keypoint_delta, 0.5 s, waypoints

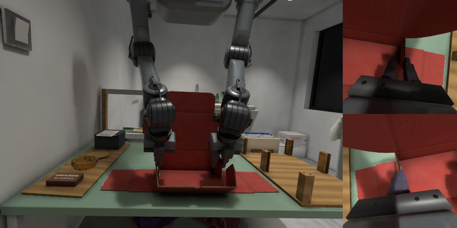R -33 241 590, -3 86 50, 100 0 5, 2. L 176 241 600, -2 86 51, 100 0 3, 24. Base. Camera 1100, 1 12 99, 100 -4 0

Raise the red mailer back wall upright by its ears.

R500504504505502495496502495 L499452478554520455463507494 B500500500
